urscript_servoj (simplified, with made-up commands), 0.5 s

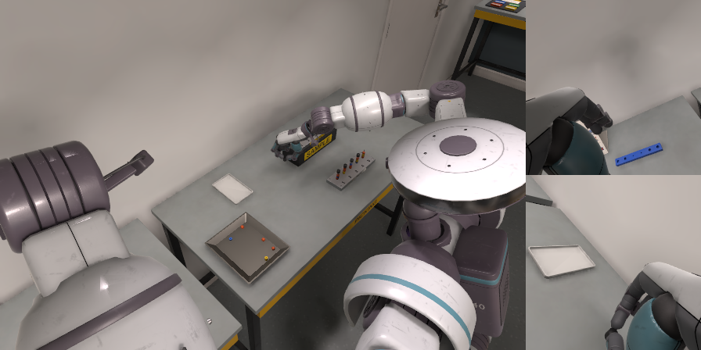R joints 107 78 -98 111 64 -38 29, 693 -400 92, 10 2 -100, 95 29 10, 0, tips 24 43 133, 27 71 136, 9 55 79. L joints 36 114 28 98 112 -89 18, 502 515 675, 0 0 -100, -100 0 0, 119, tips 21 14 152, 30 -130 154, 6 -130 154. Torso joints 479. Base. Camera 100 610 1130, 41 -59 -70, -83 -56 -2
right: servoj([1.8655, 1.3612, -1.7149, 1.9460, 1.1084, -0.6569, 0.5061])
right: rq_move(255)
right: set_thumb([0.024, 0.043, 0.133])
right: set_index([0.027, 0.071, 0.136])
right: set_middle([0.009, 0.055, 0.079])
left: servoj([0.6256, 1.9819, 0.4929, 1.7072, 1.9464, -1.5504, 0.3180])
left: rq_move(0)
left: set_thumb([0.021, 0.014, 0.152])
left: set_index([0.030, -0.130, 0.154])
left: set_middle([0.006, -0.130, 0.154])
set_torso([0.479])
set_base([0.000, 0.000, 0.0000])

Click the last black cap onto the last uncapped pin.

right: servoj([1.8132, 1.6038, -1.6835, 2.0799, 0.9740, -0.6924, 0.6932])
right: set_thumb([0.025, 0.050, 0.130])
right: set_index([0.028, 0.064, 0.132])
right: set_middle([0.009, 0.056, 0.079])
set_base([0.000, 0.000, 0.0001])
